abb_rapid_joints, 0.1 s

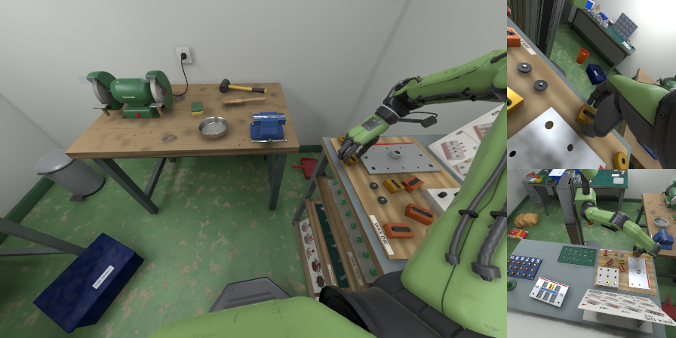R joints -51 135 68 78 48, 472 -407 36, 0 0 -100, -18 98 0, 44, tips 15 17 125, 24 76 125, 6 76 125, -10 40 66. Torso joints 551. Base. Camera 126 -12 452, 63 -10 -77, -15 -99 0
MoveAbsJ [-51.4,134.5,68.1,77.8,47.7], vmax, fine, tool0;
g_MoveTo 43.6;
Set_thumb [14.6,17.3,124.6];
Set_index [23.6,75.7,125.1];
Set_middle [6.1,76.0,125.5];
Set_ring [-10.1,40.1,65.9];
Set_torso [551.3];
Set_base [0.0,0.0,0.0];

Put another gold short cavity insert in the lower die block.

MoveAbsJ [-51.7,134.5,68.4,77.1,47.4], vmax, fine, tool0;
g_MoveTo 43.8;
Set_thumb [14.7,17.0,124.6];
Set_index [23.6,75.8,125.1];
Set_middle [6.1,76.1,125.4];
Set_ring [-10.1,40.1,66.0];
